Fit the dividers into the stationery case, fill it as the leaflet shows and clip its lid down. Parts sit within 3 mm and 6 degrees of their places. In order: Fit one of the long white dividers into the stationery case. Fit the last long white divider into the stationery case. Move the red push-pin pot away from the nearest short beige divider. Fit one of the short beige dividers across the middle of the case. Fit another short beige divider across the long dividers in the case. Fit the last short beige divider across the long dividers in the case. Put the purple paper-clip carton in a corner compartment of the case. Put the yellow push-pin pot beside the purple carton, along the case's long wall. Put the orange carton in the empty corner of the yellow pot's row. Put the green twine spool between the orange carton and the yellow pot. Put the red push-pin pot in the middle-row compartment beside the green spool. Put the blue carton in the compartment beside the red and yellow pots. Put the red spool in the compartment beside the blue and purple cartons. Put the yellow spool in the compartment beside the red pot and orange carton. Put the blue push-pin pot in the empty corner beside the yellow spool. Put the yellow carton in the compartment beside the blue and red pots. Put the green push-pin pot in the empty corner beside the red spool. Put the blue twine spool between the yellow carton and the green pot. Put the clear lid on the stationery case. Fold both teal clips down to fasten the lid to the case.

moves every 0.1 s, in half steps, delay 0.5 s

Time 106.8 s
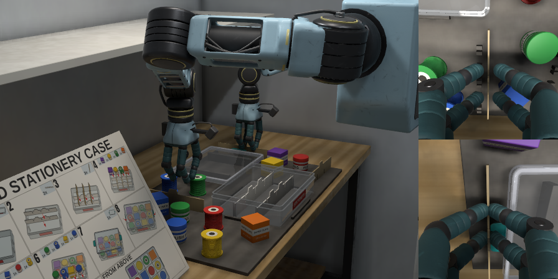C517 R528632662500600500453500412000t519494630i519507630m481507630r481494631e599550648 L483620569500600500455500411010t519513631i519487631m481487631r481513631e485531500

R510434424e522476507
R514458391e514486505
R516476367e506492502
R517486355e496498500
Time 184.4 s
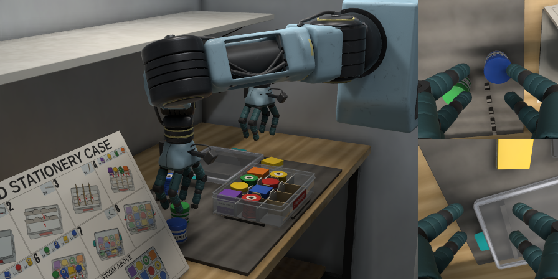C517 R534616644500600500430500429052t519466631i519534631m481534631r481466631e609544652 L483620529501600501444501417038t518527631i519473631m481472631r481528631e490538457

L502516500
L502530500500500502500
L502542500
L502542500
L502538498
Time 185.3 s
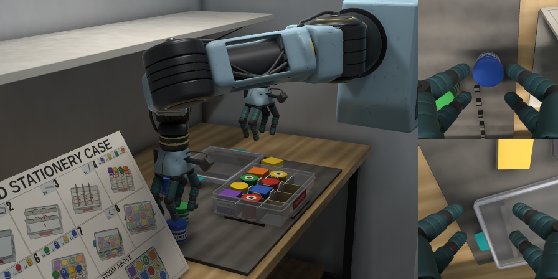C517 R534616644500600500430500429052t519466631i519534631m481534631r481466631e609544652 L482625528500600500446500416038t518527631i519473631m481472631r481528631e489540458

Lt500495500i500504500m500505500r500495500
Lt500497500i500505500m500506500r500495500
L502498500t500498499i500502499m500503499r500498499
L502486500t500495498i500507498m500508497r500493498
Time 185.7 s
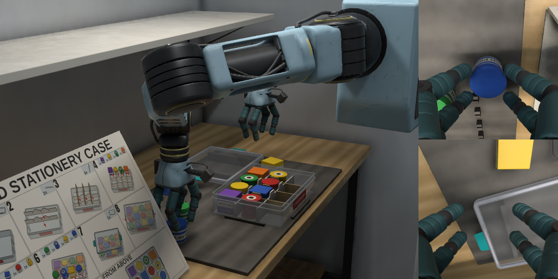C517 R534616644500600500430500429052t519466631i519534631m481534631r481466631e609544652 L482629528500600500446500416030t518523631i519476631m481476631r481524631e489541459

L500470500t500492498i500510497m500511496r500490497
L500444498t500493498r500490497
L502424500e505472484
L510408505e503464490
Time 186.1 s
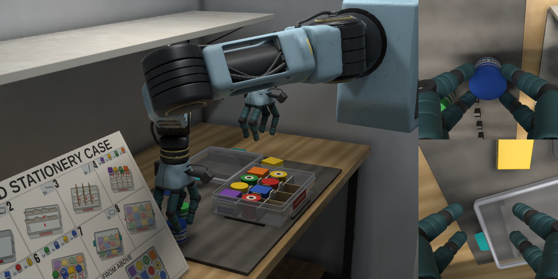C517 R534616644500600500430500429052t519466631i519534631m481534631r481466631e609544652 L482630528500600500446500416025t519520632i519479631m481479632r481521631e489541459

L523402515e500468498
L550422539e489476523
L578448563500498500500
L599472580
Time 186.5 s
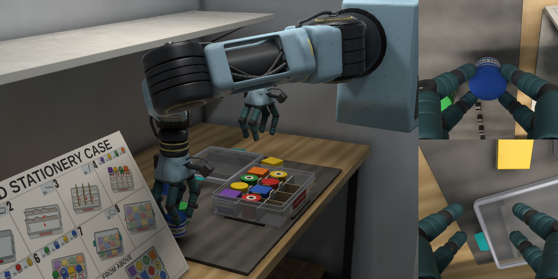C517 R534616644500600500430500429052t519466631i519534631m481534631r481466631e609544652 L482623528499600500446500416023t519519631i519480631m481480631r481520631e490539457

L611482589500496498500
L615488593500496498500
L617490593500496498500e476500629
L617492593500496498500e486500635
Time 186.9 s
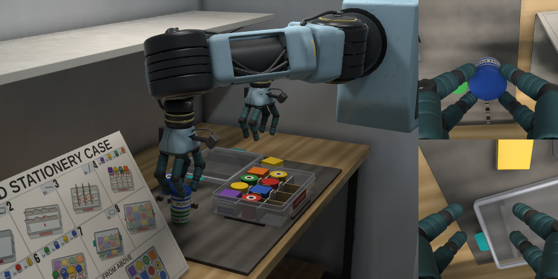C517 R534616644500600500430500429052t519466631i519534631m481534631r481466631e609544652 L488610533499600500446500416023t519519631i519480631m481480631r481520631e489535459

L617494591e498502640
L617498591502496498500e510508641
L617502591502496498500
L617504593
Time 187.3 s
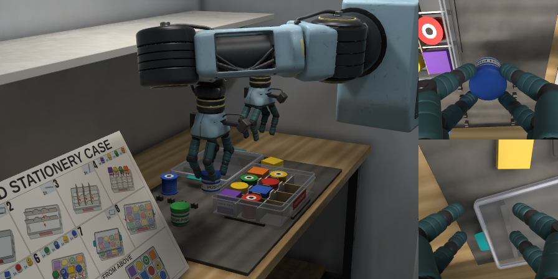C517 R534616644500600500430500429052t519466631i519534631m481534631r481466631e609544652 L505608547499600499448499414023t519519631i519480631m481480631r481520631e484535476

L617506593502496498500
L617508593
L615510591502496498500
L611510587502496500500e573516617
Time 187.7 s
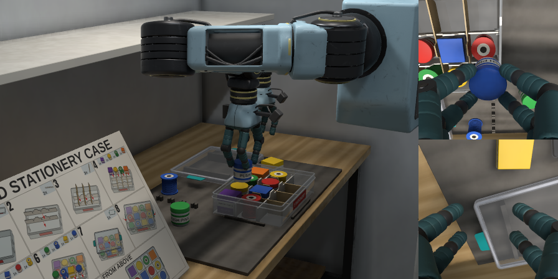C517 R534616644500600500430500429052t519466631i519534631m481534631r481466631e609544652 L523607562499600499450499413023t519519631i519480631m481480631r481520631e484535499

L601512580
L579520561
L552528539504498498500
L527526520
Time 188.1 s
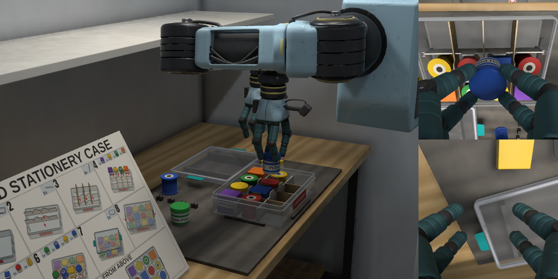C517 R535616644500600500430500429052t519466631i519534631m481534631r481466631e609544652 L540609577500600499452499412023t519519631i519480631m481480631r481520631e492539520

hold
hold
hold
hold
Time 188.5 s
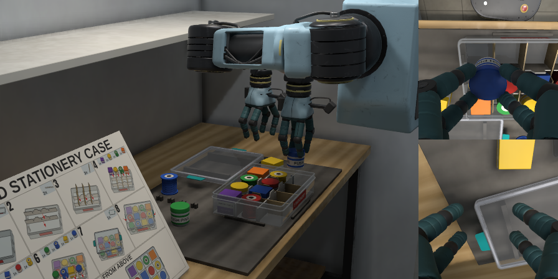C517 R535617644500600500430500429052t519466631i519534631m481534631r481466631e609544652 L554611588499600499453499412023t519519631i519480631m481480631r481520631e503542534

R512500473 L496514492512500493500
R521504443 L491528483525500487500
R531510414 L489542477529500484500
R536514398 L493548480527500486500
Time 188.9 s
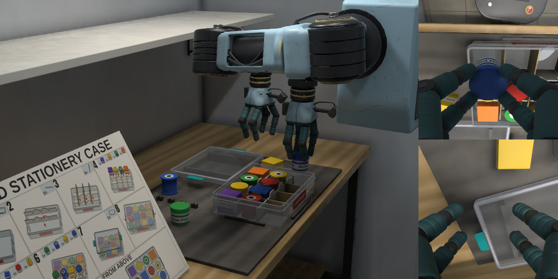C517 R534616644500600500430500429052t519466631i519534631m481534631r481466631e609544652 L555613589500600500453500411023t519519631i519480631m481480631r481520631e504543535

R536516406 L499552488
R530514426 L502554498
R521510453 L504546502
L502536502t500496499i500507498m500508498r500493498
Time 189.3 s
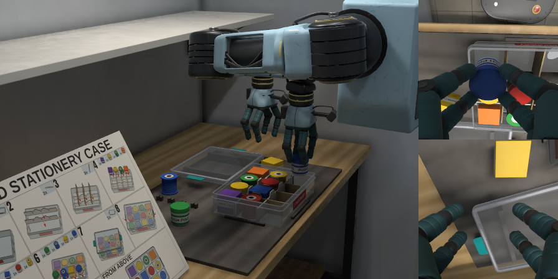C517 R537617638500600500430500429052t519466631i519534631m481534631r481466631e610544652 L555617588505599509454511412023t519519631i519480631m481480631r481520631e499545530

L500522498t500499499i500502499m500503499r500498499
L498512494t500501500i500499500m500499500r500501500
R500498496 Lt500503500i500497500m500497500r500503500
L500500496502500500500t500504500i500496500m500496500r500504500
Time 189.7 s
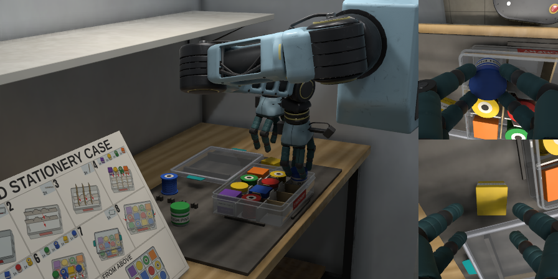C517 R542620625500600501430500429052t519466631i519534631m481534631r481466631e611546652 L555625587509598516454519413023t519519631i519480631m481480631r481520631e498550526

L502494498510500495500
L504488498519500491500i500498500r500505501
L504488500517500491500t500503501i500500499r500505501e485498477
R500498496 L506492504t500501500i500501500e494496492
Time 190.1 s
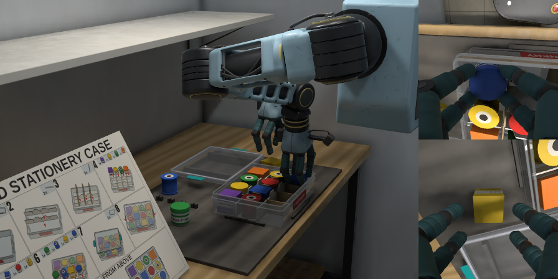C517 R542620624500600500430500429052t519466631i519534631m481534631r481466631e611546651 L554628587509598517454519413026t519521631i519478631m481478631r481520631e498552526

L506496508t500501500r500501500
L507498510i500500501
L506498506502500500500r500499500
L502496502i500499500
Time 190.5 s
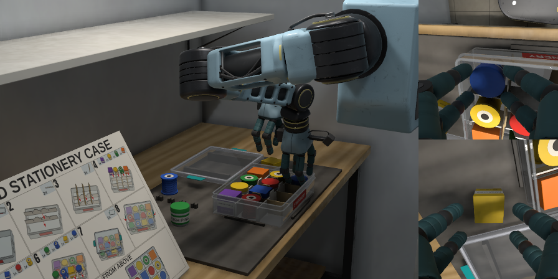C517 R542620624500600500430500429052t519466631i519534631m481534631r481466631e611546651 L555627588512597523455526415033t519524631i519475631m481475631r481525631e496552523

L500478498
L492460494500498500500i500497500m500498500
L465454478496486502500m500499500
L432460460492474502500t500501500m500499500r500501500
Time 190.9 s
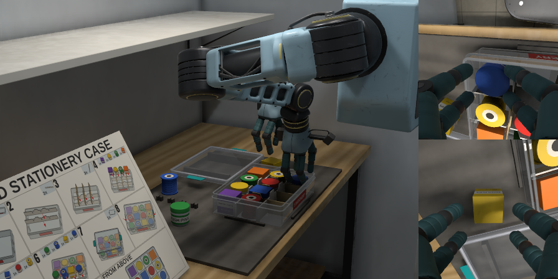C517 R542620624500600500430500429052t519466631i519534631m481534631r481466631e611546651 L556627589513596525455528415032t519525631i519477631m481476631r481526631e497552524

L403470444488462503500
L386480435488456503500m500499500e455470417
L376486431486452503500
L374488428486452503500t500501500i500499500r500501500
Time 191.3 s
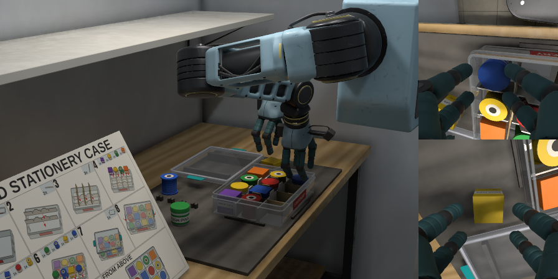C517 R542620624500600500430500429052t519466631i519534631m481534631r481466631e611546651 L554622589513596525457528414034t519525631i519475631m481475631r481525631e495550522

L374492428484452503500
L374496426484452503500m500499500
L374500428484450501500e485482415
L372502428484450499500i500499500m500499500r500501500e489480415
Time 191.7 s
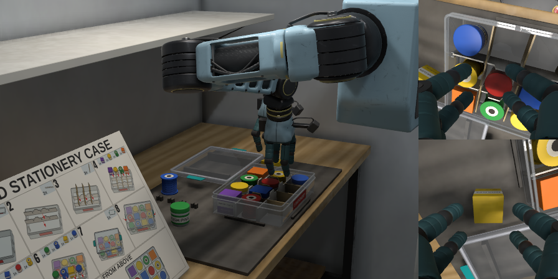C517 R542620624500600500430500429052t519466631i519534631m481534631r481466631e611546651 L538618580506598521476522406035t519526631i519474631m481474631r481526631e488545510

L374506428484452499500
L374508428484452497500t500501500i500499500m500499500
L378510431486454499500
L384510435486456497500
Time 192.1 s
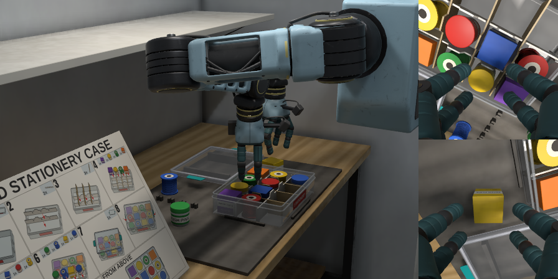C517 R542620624500600500430500429052t519466631i519534631m481534631r481466631e611546651 L518617569501599514501514401037t519527631i519474631m481473631r481526631e484542495

L401510444488462499500
L421508455490470499500
L452504471494480500500
L475502484
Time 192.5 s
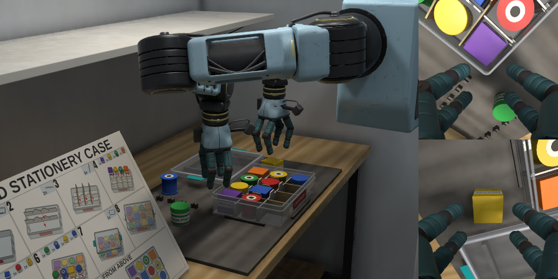C517 R542620624500600500430500429052t519466631i519534631m481534631r481466631e611546651 L498618558500600506527506404038t519527631i519473631m481473631r481527631e484540483

hold
hold
L502498498
hold
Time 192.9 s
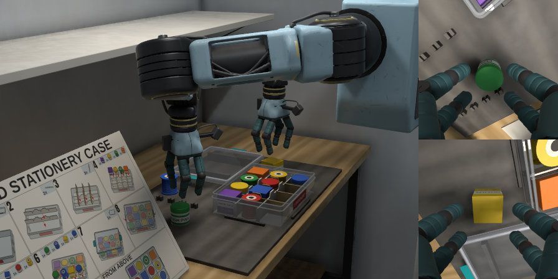C517 R542620624500600500430500429052t519466631i519534631m481534631r481466631e611546651 L484620550500600501544500410038t519528631i519473631m481473631r481527631e484540477

R502502498
R502516500
R502532500
R502542500
R502544498
R500538498
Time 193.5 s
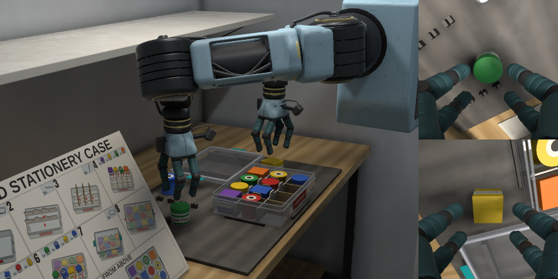C517 R542620624500600500430500429052t519466631i519534631m481534631r481466631e611546651 L483620549500600500546500411038t519528631i519473631m481473631r481527631e484540476

R502530498t500505500i500495500m500495500r500505500
R502520498
Rm500495500
Rt500505500i500495500m500495500r500505500
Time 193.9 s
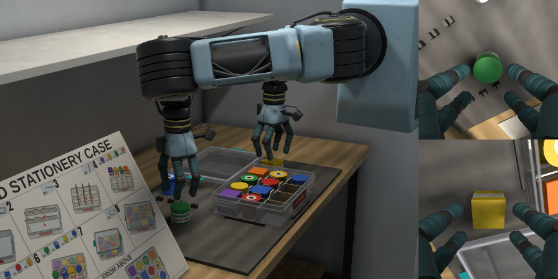C517 R542625624500600500430500429052t519466631i519534631m481534631r481466631e610548651 L483620549500600500546500411038t519528631i519473631m481473631r481527631e484540476

Ri500495500m500495500r500505500
Rt499500500i500499500m500499500r500501500
R500498500t500502500i500495499m500494499r500505499
R500486500t500506499i500490498m500489498r500510498e496488502
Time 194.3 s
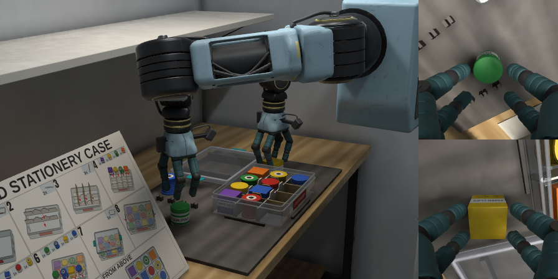C517 R542630624500600500430500429044t519470631i519530631m481530631r481470631e610550651 L483620549500600500546500411038t519528631i519473631m481473631r481527631e484540476

R500470500
R502446498
R502426496
R503408490500498500500
R505402476500496500500
R509418442500490500500
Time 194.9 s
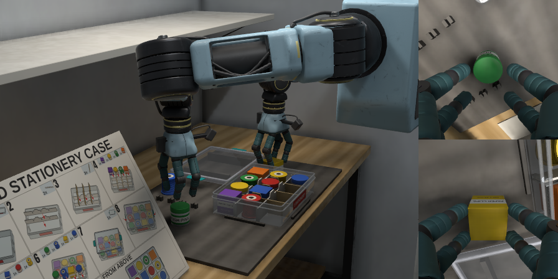C517 R542629624500600500430500429040t519472631i519528631m481527631r481472631e610549651 L483620549500600500546500411038t519528631i519473631m481473631r481527631e484540477

R516444405500484500500
R519470375500478498500
R522484361500476498500e433504488
R523496355500474500500e419508481
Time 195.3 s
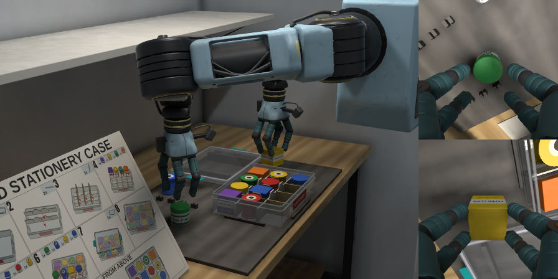C517 R542617623500600500430500428039t519472631i519528631m481527631r481472631e612544652 L483620549500600500546500411038t519528631i519473631m481473631r481527631e484540477

R522502357500474500500
R522508363498476500500
R522512373498478500500
R518522405498484500500
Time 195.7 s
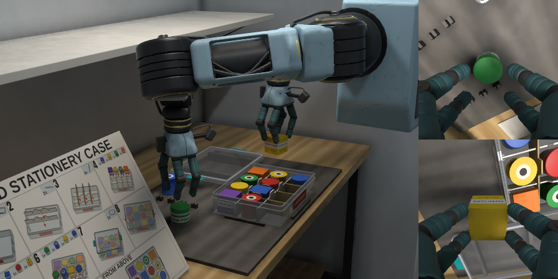C517 R544609609500600501437500423039t519472631i519528631m481527631r481472631e606543651 L483620549500600500546500411038t519528631i519473631m481473631r481527631e484540477

R514528437498488500500
R508524466
R505514486
hold
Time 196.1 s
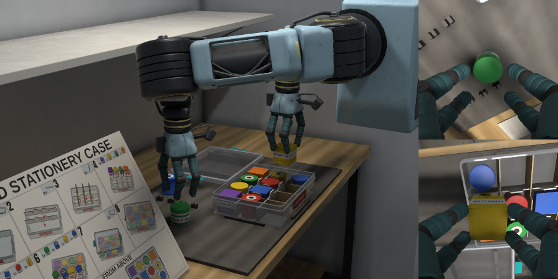C517 R547609587500600501448501415039t519472631i519528631m481527631r481472631e591546646 L483620549500600500546500411038t519528631i519473631m481473631r481527631e484540477

hold
hold
hold
hold
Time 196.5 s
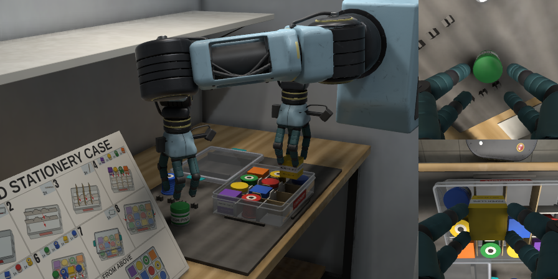C517 R549613577500600500453500412039t519472631i519528631m481527631r481472631e586549643 L483620549500600500546500411038t519528631i519473631m481473631r481527631e484540476

hold
R502500502
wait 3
R504516498 L502516500500500502500
R504532498 L502532500e499508514
R504550498500498500500 L502542500
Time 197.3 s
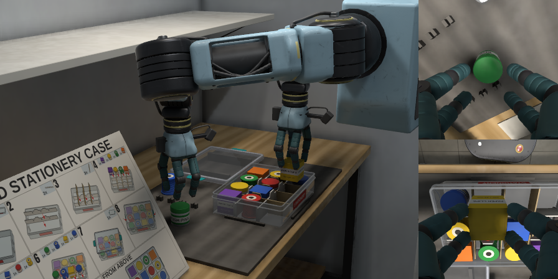C517 R549613577500600500454500411039t519472631i519528631m481527631r481472631e586549643 L483620549500600500546500411038t519528631i519473631m481473631r481527631e484540476

R502558500 L502542500
R504560500 L502538500
R502552500 L502530500t500495500i500505500m500505500r500494500
R504542498 L502520500
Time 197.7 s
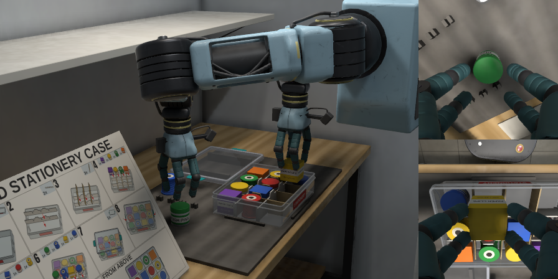C517 R549615577500600500454500411039t519472631i519528631m481527631r481472631e586550643 L483622549500600500546500411038t519528631i519473631m481473631r481527631e484541477

R502530498t500504499i500494499m500493498r500507499 Lt500495500m500505500
R502520498t500501500i500498500m500498500r500502500 Lt500495500i500505500m500505500r500494500
R502510500t500499500i500501500m500501500r500499500 Lt500495500i500505500m500505500r500494500
Rt500497500i500503500m500503500r500497500 Lt500498500i500502500m500505500r500497500
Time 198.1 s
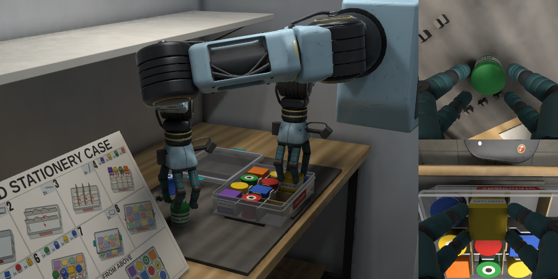C517 R549625577500600500454500411039t519472631i519528631m481527631r481472631e586554642 L483628549500600500546500411037t519527631i519473631m481473631r481526631e484543479

R502498500 Lt500498499i500504499m500505499r500495498
R502478500 L502486500t500494498i500509497m500509497r500490496
R502458502i500502500m500501500 L502470500i500510497m500510496r500489496
R497446520500490500500 L502446498i500510497r500491497
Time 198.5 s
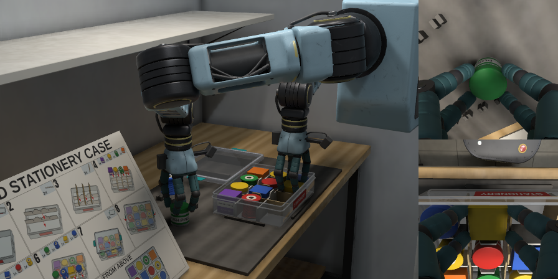C517 R549629577500600500454500411041t519471631i519528631m481528631r481471631e586556641 L483630549500600500546500411026t519521631i519478631m481478631r481520632e484544479

R492448542500480500500t500499500i500502500m500502500r500499500 L502428498
R482462565500466500500 L506414498
R477474583500458500500t500498500i500502500m500503500r500499500 L512408501500502500500r500491497e499458488
R474484595500452500500m500502500r500499500e546458529 L532424502498514500500e498466494
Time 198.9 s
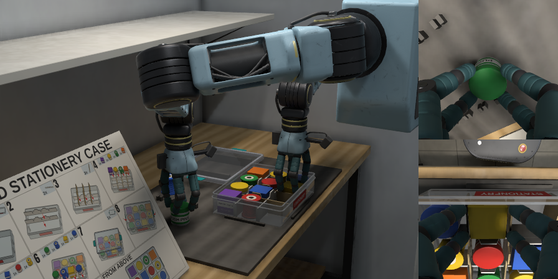C517 R549626577500600500454500411046t519469631i519531631m481530631r481469631e587555641 L483628550500600500546500411024t519520631i519479631m481480631r481519631e484543479

R472488601502450500500i500502500m500502500r500498500 L554446501498528500500e498474502
R472490603502450500500t500499500 L576468502498540500500
R472492603502450500500t500499500m500502500r500498500 L588480503500546500500
R472492603500450500500t500499500i500501500 L594486504500548498500
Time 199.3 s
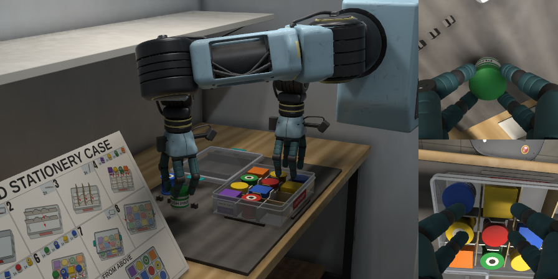C517 R547620585500600500468500405048t519468631i519532631m481532631r481468631e591550645 L483616549499600501546501411024t519520631i519479631m481480631r481519631e484539476

R474494603500448502500t500498500i500502500r500498500 L596492502500550498500
R474494603500448502500m500501500 L596494502500550498500
R472496601502448502500m500502500e518486505 L596498502500550500500
R472498601502448500500t500499500r500499500e508488502 L596500504500548500500
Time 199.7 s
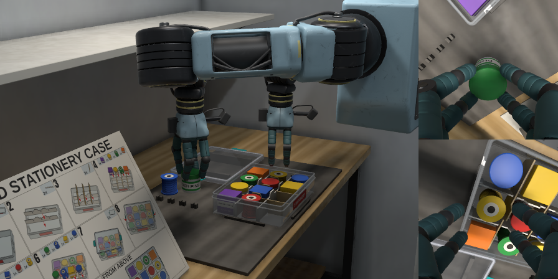C517 R542618601500600500494500400051t519466631i519534631m481534631r481466631e599545649 L493609550499600500529500404024t519520631i519479631m481480631r481519631e484535476

R472500601502450500500t500499500i500502500r500498500e506486502 L596502502500548500500
R472502601502450500500t500499500 L596504502498548498500
R472502601502450502500t500498500m500502500r500498500 L596506502500550498500
R472504601502448502500 L594508502500550498500
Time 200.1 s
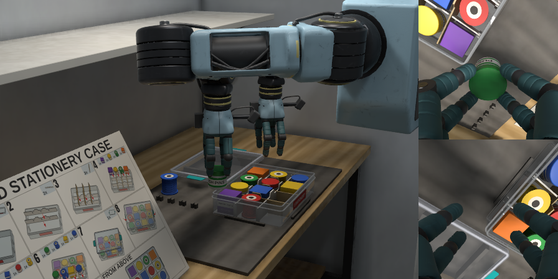C517 R538617617500600499522499403054t519465631i519535631m481535631r481465631e604542651 L508608550499600500503500400024t519520631i519479631m481480631r481519631e483535480

R472504601502448502500i500502500 L590512501500548498500
R472506601502448500500t500499500r500499500 L570520500500536498500
R472506601502448500500t500499500m500502500r500498500 L548528499500524498500
R470506598502448500500t500499500 L526524500
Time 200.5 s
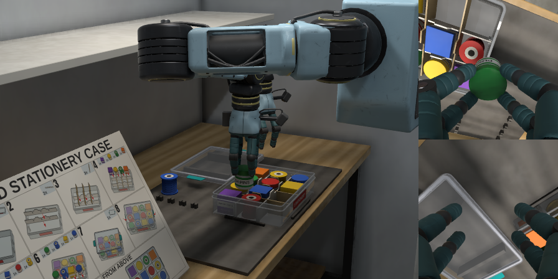C517 R533618633500600499548499412057t519464631i519536631m481536631r481463631e604541651 L522609551499600500476500403024t519520631i519479631m481480631r481519631e483536488

R472506597502450502500t500499500i500501500
R475510583502458502500 L506504498500502500500
R482512565502466502500 L502500498
R490510539502478500500
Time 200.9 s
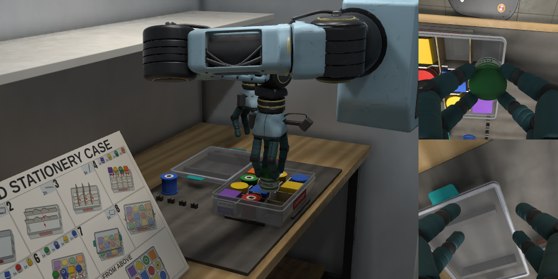C517 R528619650500600499571499429059t519462631i519538631m481538631r481463631e602542650 L534611552500600500456500410024t519520631i519479631m481480631r481519631e484538497

hold
hold
hold
R500498498
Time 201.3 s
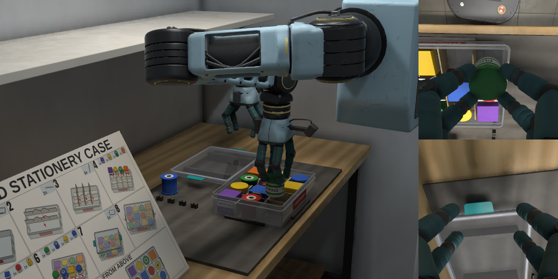C517 R524620664500600499586499448061t519462631i519538631m481539631r481461631e596544649 L536613552500600500453500412024t519520631i519479631m481480631r481519631e484539499

hold
hold
L504514504488500507500
L507528510475500515500
